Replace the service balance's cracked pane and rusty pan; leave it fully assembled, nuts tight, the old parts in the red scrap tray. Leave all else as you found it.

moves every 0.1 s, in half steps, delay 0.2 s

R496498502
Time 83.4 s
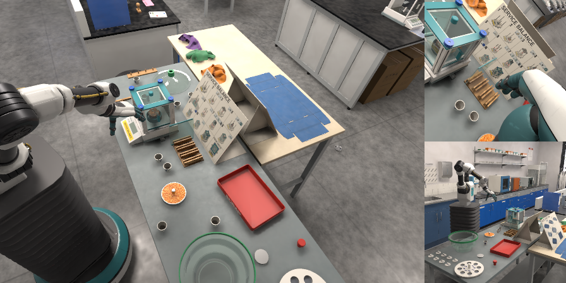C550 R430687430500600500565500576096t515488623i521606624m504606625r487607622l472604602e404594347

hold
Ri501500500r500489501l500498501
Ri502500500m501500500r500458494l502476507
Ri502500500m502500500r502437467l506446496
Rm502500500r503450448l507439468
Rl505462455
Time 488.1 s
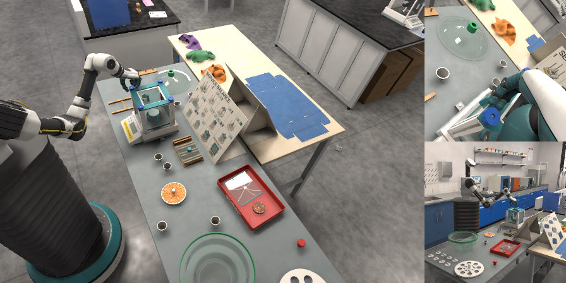C550 R414716520500600500568500574035t515522624i524572626m507572625r490540561l478540555e365712445

R499496498500428500500r500500502
R496496497500426500500r500500502l500500501
R496496500501424502500r500500502
R496496500501424502500
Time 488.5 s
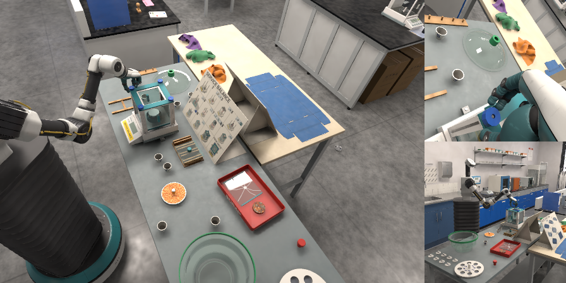C550 R414716520500600499539500592035t515522624i523572626m507571625r490540564l479539559e373713441

R497496499501426502500m499500500
R496496497501426502500
R497494499501426502500
R497496499501440502500
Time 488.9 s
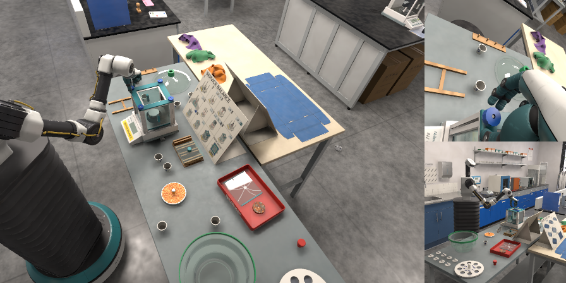C550 R414716520500600499489501599035t515522624i523572626m506571625r490540566l479539560e386710439

hold
R495496498500490500500m501500500
hold
hold
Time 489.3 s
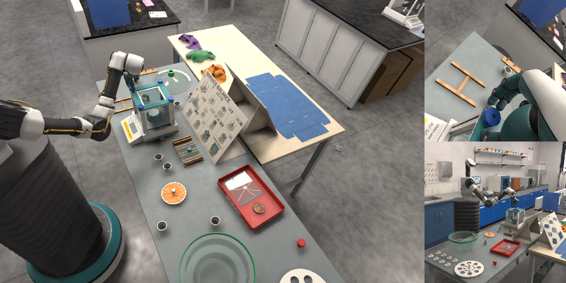C550 R414716520500600500452500588035t515522624i523572626m506571625r490540566l479539560e393705440

hold
R499498498500492500500
R499498498500454500500
R499496498500420500500
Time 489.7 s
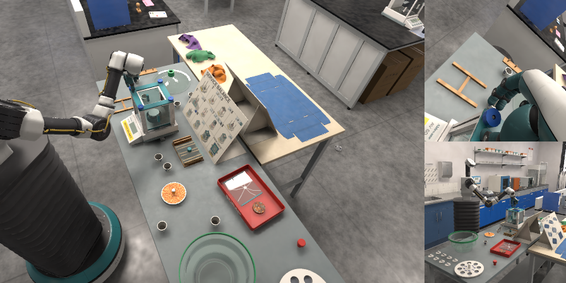C550 R413716520500600499452501588035t515522624i523572626m507571625r490540566l479539560e393705440

R498494501501432502500
hold
hold
R495496496502500499500t500504500i500494500m500495500
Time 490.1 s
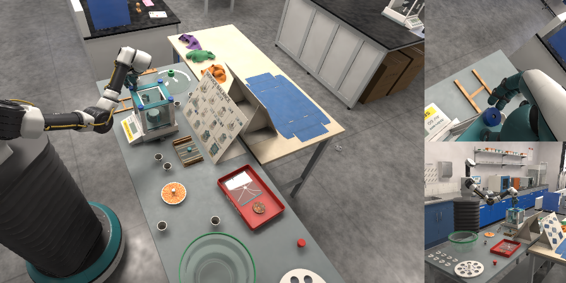C550 R414716520500600499423500563034t515522624i523572626m507571625r490540566l479539560e396697445

hold
Rt500504500i500494500m500495500
Rt500504500i500494500m500495500
Ri500494500m500495500
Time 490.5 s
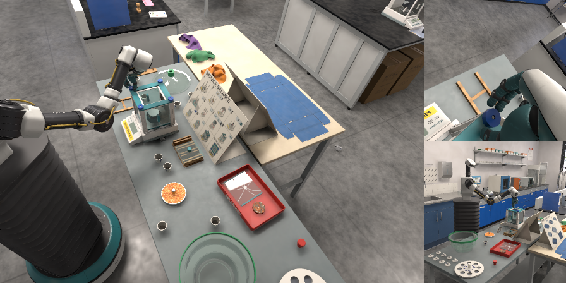C550 R413716520500600500421500561028t515525624i524567626m507568625r490540566l479539560e396697445

Rt500504500i500494500m500495500
Rt500504499i500497499m499498499
Rt501514496i499493497m499494497r500501498l500500498
Rt502523492i498489495m499490495r500500497l501500497
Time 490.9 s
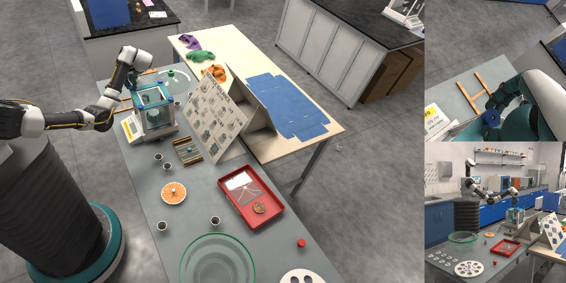C550 R413716520500600500421500561020t515527625i524561626m507563626r490540566l479539560e396697446

Rt502525491i498488495m500489495r500500497
R497496499500506500500i498487496m500488495r500500497l501501497
R497496499499536498500r500500497
R497496499499572498500m499488495r500500497l500500498
R497496499500592500500r500500497l500500498
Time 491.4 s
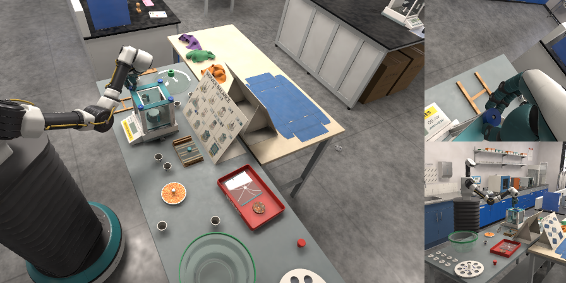C550 R413716520500600500422500562017t516529624i524561625m507563625r490540562l479539556e396697445

R499496498500598500500
R500496500500600500500t506524492i497489496m499486494r500501498l500501498
R500496500499600498500
R499496498499598498500
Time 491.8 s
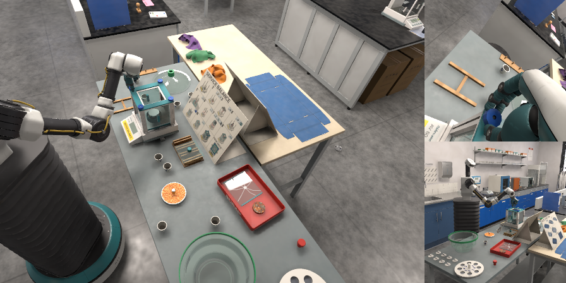C550 R413716520499600499465500594017t512530624i525559625m507564625r490540559l479540554e391707439

R501496497499598498500t510524492r499501498l500501498
R501496497499600498500
R503496496498594496500t515524492r500501499
R503496496498564496500
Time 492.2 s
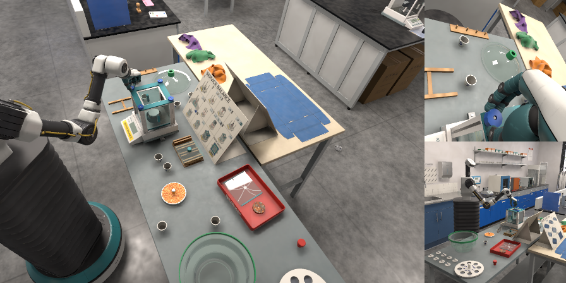C550 R413716520498600500530500596016t507530623i524558625m507564625r490541557l478541552e376713440

R502496495t517524491m498484493r500502500
R503496494499508498500
Rt519525491
hold
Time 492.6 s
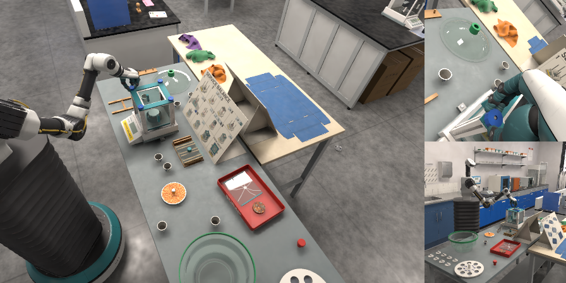C550 R413716520499600500567500574015t507531623i524558625m507564625r490542556l478542551e365712445

Rt510512497i498495498m500492497
Rt499500500i500499500m501500500
Rt499498500i500502500m500502500
R502496495t500496500i500504500m500504500
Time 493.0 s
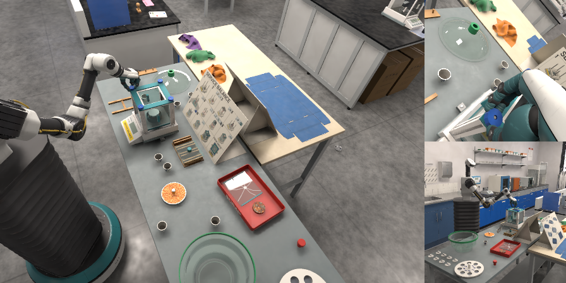C550 R413716520499600501567500574016t508530623i525558625m507565626r490543556l478542551e365712445

Rt503492500i501512500m499508500r500499502l500499501
Rt505493501i500513500r500496504l500498505
Rt506496501i498510500m500502500r500498503l500499504
Ri498503500r500497504l501498504
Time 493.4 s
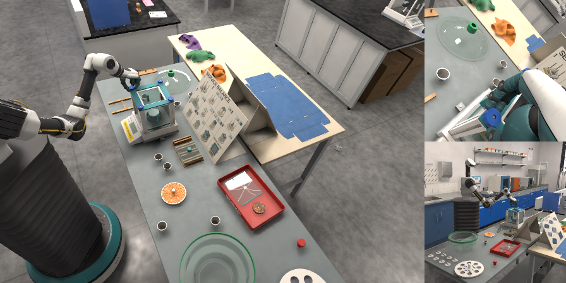C550 R413716520500600500568500573026t508526623i526564625m507569626r490543557l478541551e365712445

Rt503501500i499499500r500500506l501499504
Rr500500505l501499504
Ri500499500
Rr500500502
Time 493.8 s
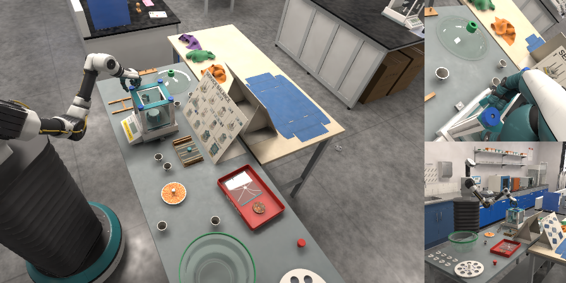C550 R414716520500600500568500573035t514522624i524572625m507571626r490540564l479539557e365712445

Rr500500501
R497494499t501498500i500502500m500502499
R497478499
R502458495500502500500m500502500
R525444475503508501500
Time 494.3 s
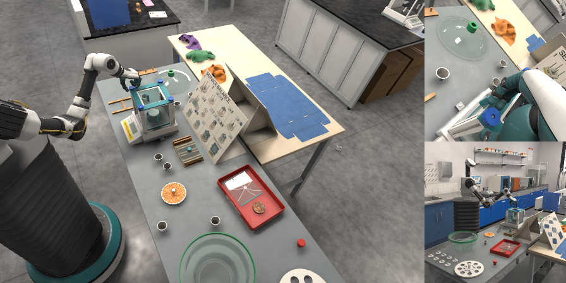C550 R414716520500600500568500573036t515522624i524573625m507572625r490540566l479539559e365712445

R552440453503514501500
R574450436504518500500
R584460428505518497500
R585476426503518496500
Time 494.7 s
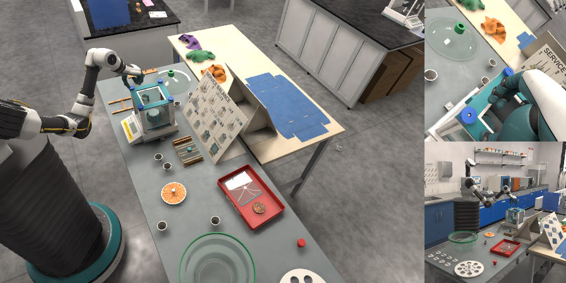C550 R420706514499600501572499569038t515520624i524574625m507574625r490540566l479539559e371710446

R584484424502518495500
R582494425499518494500
R585502426499518494500
R584514428497518495500
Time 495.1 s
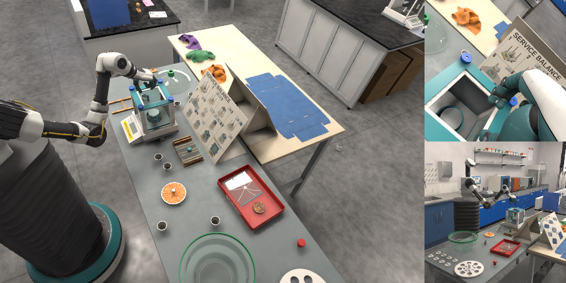C550 R438702500502600504580496559038t515520624i524574625m507574625r490540566l479539559e388710436

R584526433495514496500
R582542438494512497500
R578554443495510498500
R570566450496506500500
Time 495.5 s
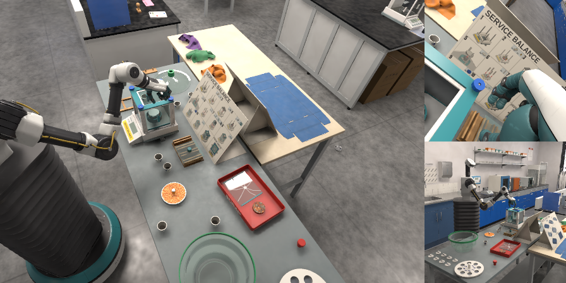C550 R455706487506600501586495551038t515520624i524574625m507574625r490540566l479539559e404709419

R566574454496504502500
R561582457497502504500
R557586459500502504500
R553590459503500505500
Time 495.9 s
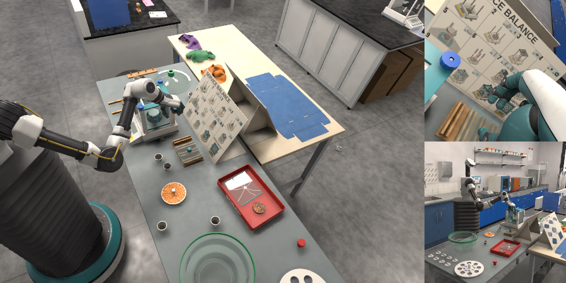C550 R470720477505600497588497547038t515520624i524574625m507574625r490540566l479539559e414706402

R550592459503500505500
R550592459502502504500
R547590460504502503500
R539578467
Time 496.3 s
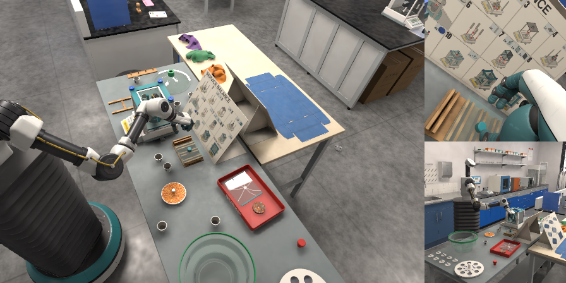C550 R481739469500600498588501547038t515520624i524574625m507574625r490540566l479539559e417703391

R529560475502502499500
R516532487
hold
hold
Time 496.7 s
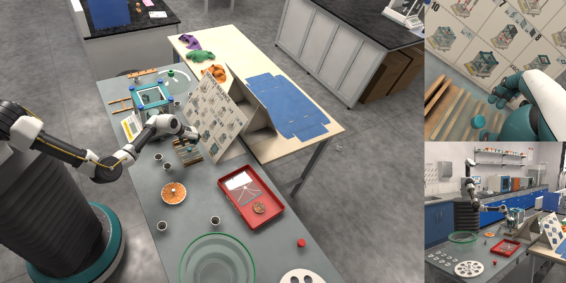C550 R489754463499600499589501545038t515520624i524574625m507574625r490540566l479539559e415705390

hold
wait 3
R496496502
hold
hold
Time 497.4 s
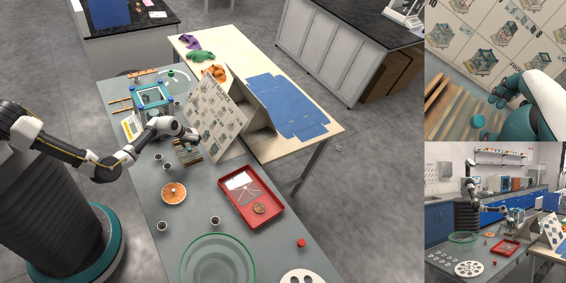C550 R489754463500600499589501545038t515520624i524574625m507574625r490540566l479539559e415705390

hold
R498522501502502499500
R496548502
R496554500502502499500
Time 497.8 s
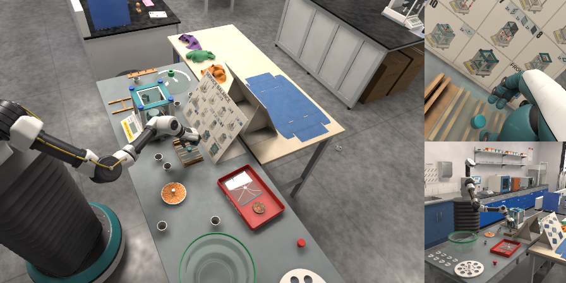C550 R489754463500600499589501545038t515520624i524574625m507574625r490540566l479539559e415705390

R496538500
R497518499
hold
hold
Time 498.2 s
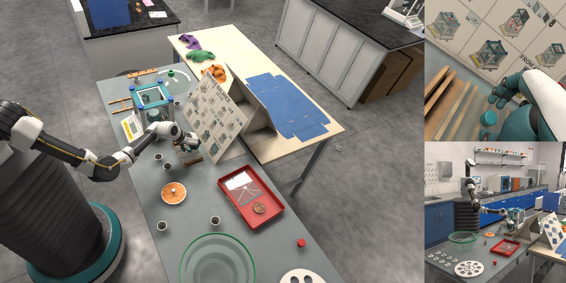C550 R489763464500600500590500544038t515520624i524574625m507574625r490540566l479539559e412709393

Rt500505500i500495500m500495500
hold
Ri500495500m500495500
Rt500503500i500495500m500495500
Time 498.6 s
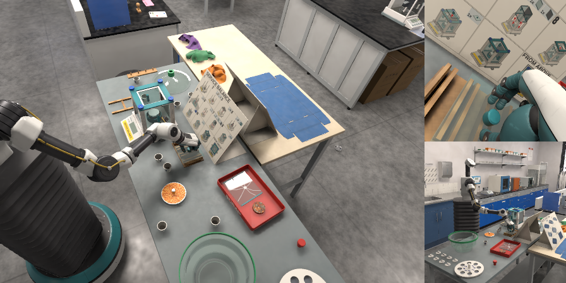C550 R489764464500600500590500544033t515523624i524571625m507571625r490540566l479539559e411709393

Rt500503500i500495500m500495500
Rt500503500i500495500m500495500
Rt500503500i500495500m500495500
Rt500503500i500495500m500495500
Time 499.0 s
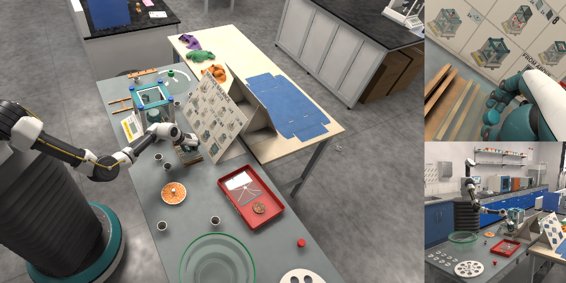C550 R489764464500600500590500544023t515527624i524565625m507565625r490540566l479539559e411709393

Rt500504500i499495500m500497500
Rt499499500i499494500m500500499
Rt500503499i499498499m500497498
Rt501512497i499495498m499493497r500501498l500501499
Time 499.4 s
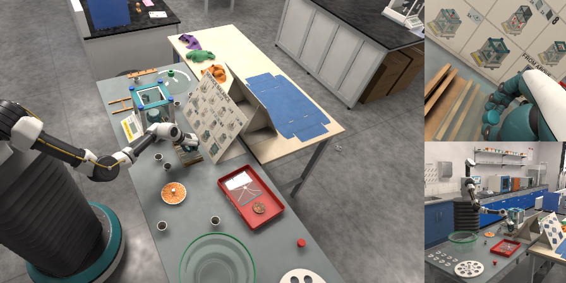C550 R489764464500600500590499544017t515529624i524560626m507562626r490540566l479539559e411709393

Rt502517495i499494497m499492497r500500497l501500497
Rm499493498r500500497l501500497
Rt501515496m500493498r500500497l501500497
Ri499493498r500500497
Rr500500497l500500498
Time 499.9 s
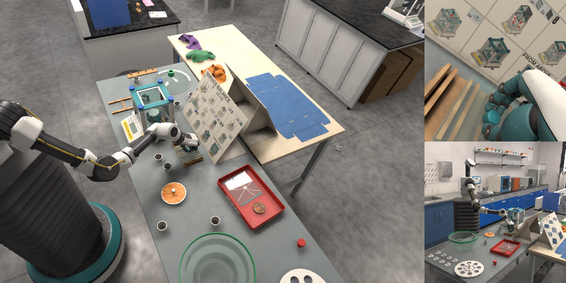C550 R489764464500600500590500544014t516530624i524559625m506560625r490540563l479539557e411709393

Rr500500497l500500498
hold
Rt501515495m499492497r500501497l500501498
R498486501t501516495
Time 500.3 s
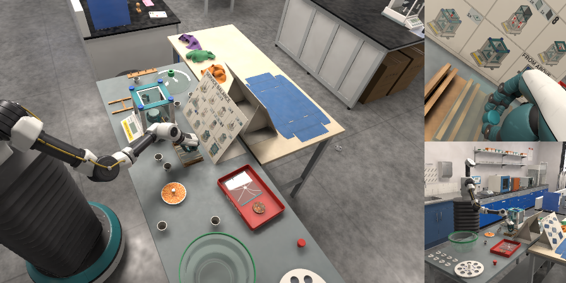C550 R489764464500600500590499544014t516530624i524559625m506560625r491540559l479539554e411709393

R498466501i498493497
R496440505500500504500r499501499l500501499
R490418510503502510500
R478410526502498508500t501518494i498491497m500491496r499501499l500501499
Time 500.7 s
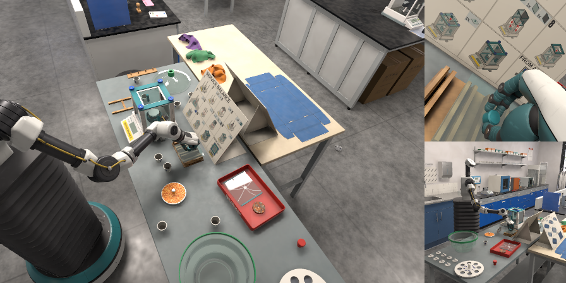C550 R489759464500600500590500544014t515530624i524559625m506560626r490541557l479540552e413707392

R458412544501488497500t501520493m500490495r500502499
R450416562501478486500i498490496
R458418569500476475500
R487416564500482475500
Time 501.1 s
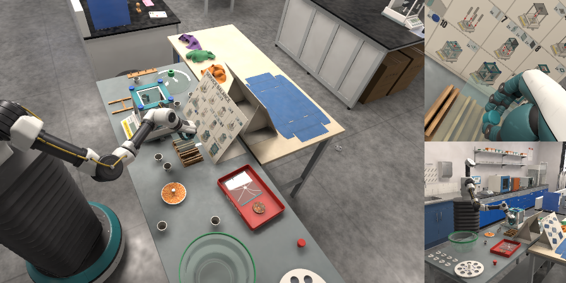C550 R483745470499600501588500548014t515531624i523559625m506560625r490543556l478541551e416704391

R522410556498490485500
R546402546500496500500
R550398536500502516500
R532398528502504529500
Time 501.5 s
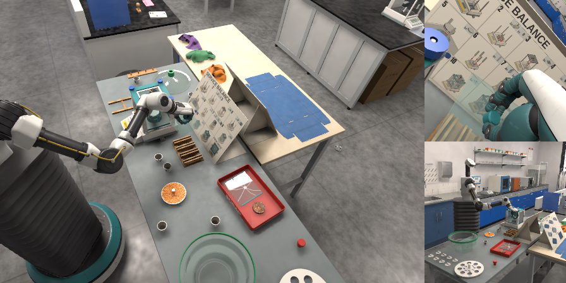C550 R484728482512599502581490557013t515531624i523558625m506560625r490543556l478541551e414705400

R501398527506504536500
R465410531507502533500
R433424540504502528500
R408448549501502518500
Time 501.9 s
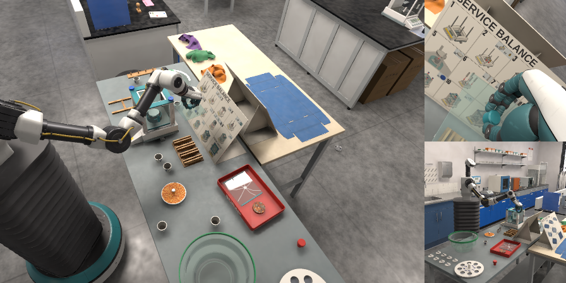C550 R488710488492600504583505556013t515531624i523558625m506560625r490543556l478541551e420693417

R397470553497502506500
R390494554496504497500
R388510553497508490500
R387520551498512485500
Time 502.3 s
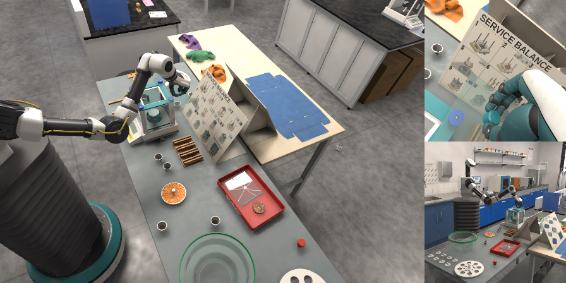C550 R470701498483598504583513554013t515531624i523558625m506560625r490543556l478541551e416692427

R388524550497512481500
R395524546496510480500
R411520538495508482500
R438512525495506487500
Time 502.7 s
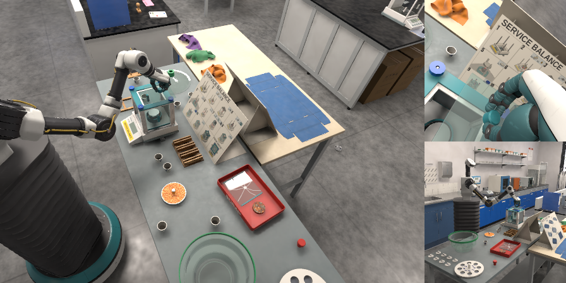C550 R449706508493600503588504548013t515531624i523558625m506560625r490543556l478541551e399702438

hold
R492498502
hold
hold
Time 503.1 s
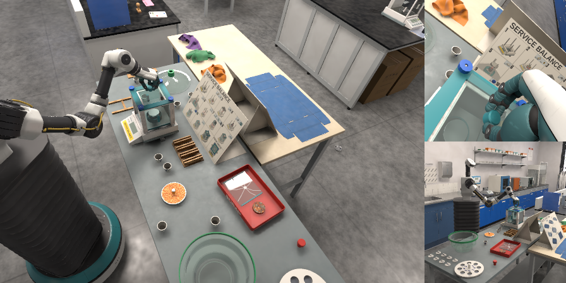C550 R439709512501600501589499545013t515531624i523558625m506560625r490543556l478541551e383706444

R496508500504502500500
R494518501510502497500
R495524498
R496518497
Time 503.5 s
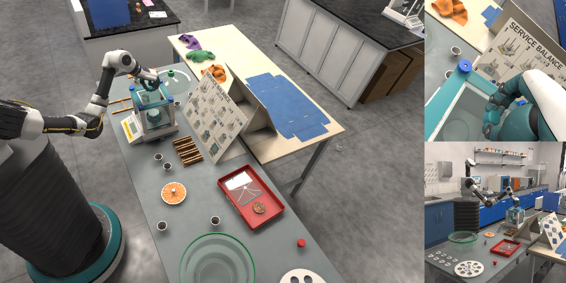C550 R439710512501600502590498544013t515531624i523558625m506560625r490543556l478541551e383707444

R498510496
R498506496
R496500493
R492498490
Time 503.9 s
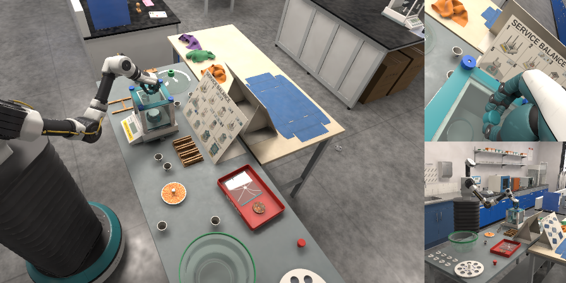C550 R439714512502600505590496544013t515531624i523558625m506560625r490543556l478541551e382710441

R493498492496502500500t501520493i499491497m500490496
R496502497494502501500
R498504501492500502500
R498504501492500502500
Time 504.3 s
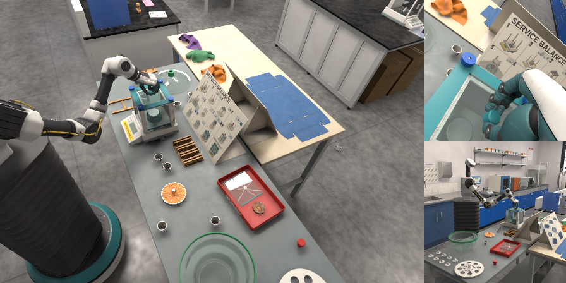C550 R439715511502600504590497543013t515531624i524559625m506560625r490543556l478541551e382711440

R498502501
hold
hold
Rt500515495i498493498m499492497
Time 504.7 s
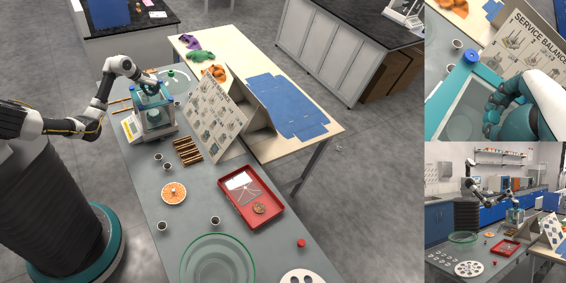C550 R439716511501600499590500543013t515531624i524559625m507560625r490543556l478541551e382709442

Rt500505499i499498499m500497499
Rt500499500i500501500m500501500
Rt500497500i500503500m500503500
Rt500496500i500505500m500505500
Rt500491500i500512500m500512500r500498504l500500503
Rt500493500i500510500m500509500r500499503l500499503
Rt500497500i500506500m500505500r500498507l501498506
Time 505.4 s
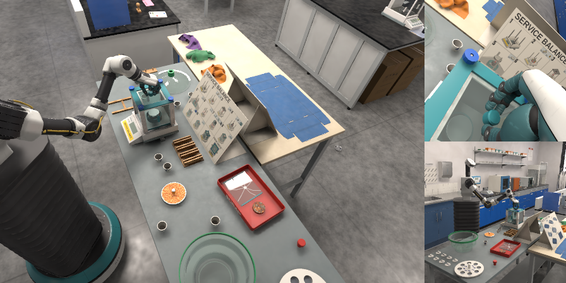C550 R439716511501600499590500543020t515527624i524562625m506563625r490543556l478541551e382709442

Rr500499504l500499503
Rr500500504l500500503
R497492499t500495500i500506500m500505500r500500502l500500502
R495472498t500492500i500508500m500508500r500500502
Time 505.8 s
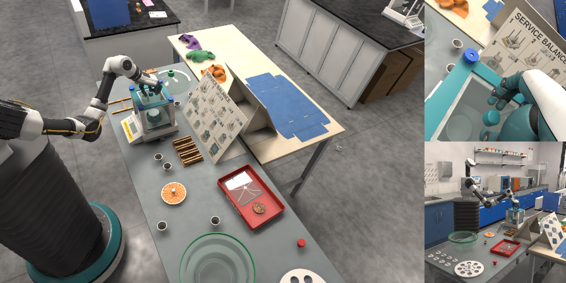C550 R439716511501600499590500543035t515522624i524571625m506572625r490541562l479540556e382709442

R491448496t500493500r500500502
R482422492m500503500r500500502l501500501
R473408488r500499501
R466400484l500500501
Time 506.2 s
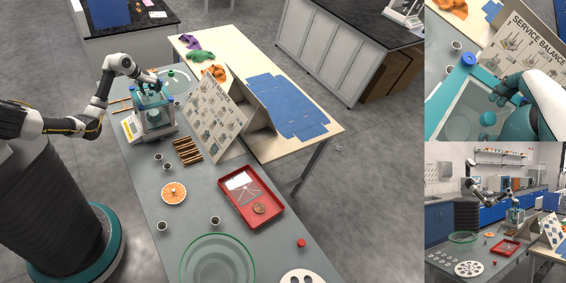C550 R438712511501600499590500543048t515515624i524578625m506579626r490541565l478539558e382708444

R468406483
R478438489
R490472494
hold
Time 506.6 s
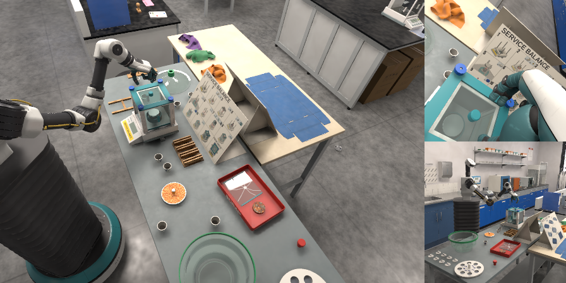C550 R433694509501600500590499543050t515514624i524579625m506579626r490540566l478539559e381702450

hold
hold
hold
R495496498
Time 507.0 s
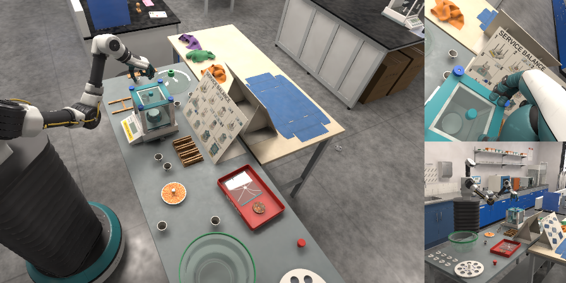C550 R432691508501600499590500543050t515514624i524579625m506579626r490540566l478539559e381700452

hold
R496496497
hold
hold
